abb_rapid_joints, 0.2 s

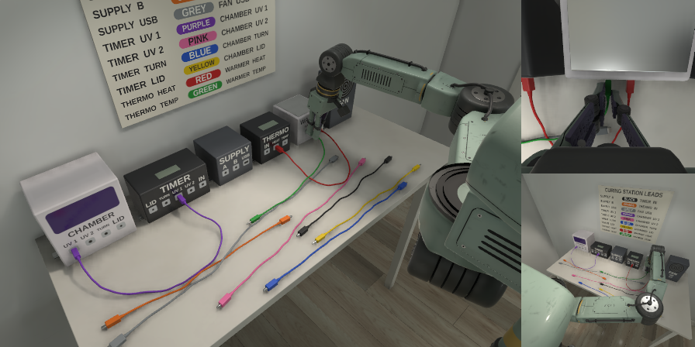R joints 73 95 -89 81 93 -80 8, 778 -310 56, 20 1 -98, 2 -100 0, 9. Torso joints 592. Base. Camera 156 394 647, 61 -48 -63, -63 -77 -3
MoveAbsJ [72.6,94.9,-89.0,81.2,93.4,-80.0,7.9], vmax, fine, tool0;
g_MoveTo 8.8;
Set_torso [592.3];
Set_base [0.0,0.0,0.0];

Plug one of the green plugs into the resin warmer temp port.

MoveAbsJ [71.4,94.5,-89.0,79.8,92.4,-79.1,7.8], vmax, fine, tool0;
g_MoveTo 0.0;
Set_base [0.1,0.0,0.0];
